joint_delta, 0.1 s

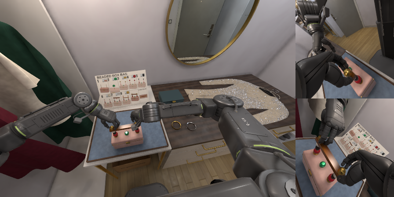R joints 70 35 -89 124 38 -71 70, 435 -2 1054, -4 8 -100, 90 43 0, 27, tips 13 19 104, 20 59 105, 5 58 104, -8 34 49, -18 34 44. L joints 67 50 -78 102 109 -71 -58, 432 131 1054, -9 2 -100, 25 97 0, 27, tips 13 -19 104, 20 -59 105, 5 -59 105, -8 -34 49, -18 -34 44. Torso joints 866. Base. Camera 135 -14 1539, 70 -12 -71, -17 -98 0

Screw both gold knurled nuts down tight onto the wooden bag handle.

R501502500500504504494503t500499500i500501500m500502501r500500504l501499503 L498504501505496507502503t500501500i500499500m500498500r499500503l500501503 B500500500
